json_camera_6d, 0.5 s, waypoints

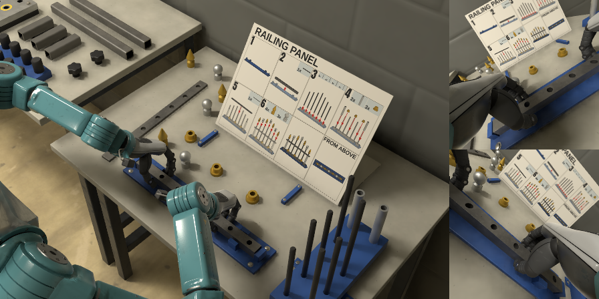R -11 174 1343, 0 68 73, 69 -53 50, 22, tips 16 30 123, 23 67 124, 6 67 123. L -160 70 1434, 18 80 57, -69 52 -50, 39, tips 15 -21 124, 22 -73 125, 3 -77 126. Base. Camera 1117, 0 -69 -73
{"right": {"position": [-0.011, 0.174, 1.343], "rotation": [-0.728, -0.500, 0.470, 0.686, -0.530, 0.498], "gripper": 0.022, "thumb": [0.016, 0.030, 0.123], "index": [0.023, 0.067, 0.124], "middle": [0.006, 0.067, 0.123]}, "left": {"position": [-0.160, 0.070, 1.434], "rotation": [0.700, 0.302, -0.647, -0.690, 0.519, -0.505], "gripper": 0.039, "thumb": [0.015, -0.021, 0.124], "index": [0.022, -0.073, 0.125], "middle": [0.003, -0.077, 0.126]}, "base": [0.000, 0.000, 0.000]}

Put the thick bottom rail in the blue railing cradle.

{"right": {"position": [-0.010, 0.176, 1.344], "rotation": [-0.733, -0.490, 0.471, 0.680, -0.537, 0.499], "gripper": 0.035, "thumb": [0.015, 0.021, 0.124], "index": [0.024, 0.072, 0.125], "middle": [0.006, 0.073, 0.126]}, "left": {"position": [-0.160, 0.035, 1.408], "rotation": [0.727, 0.280, -0.627, -0.659, 0.541, -0.523], "gripper": 0.037, "thumb": [0.015, -0.021, 0.124], "index": [0.022, -0.073, 0.125], "middle": [0.004, -0.073, 0.126]}, "base": [0.000, 0.000, 0.000]}
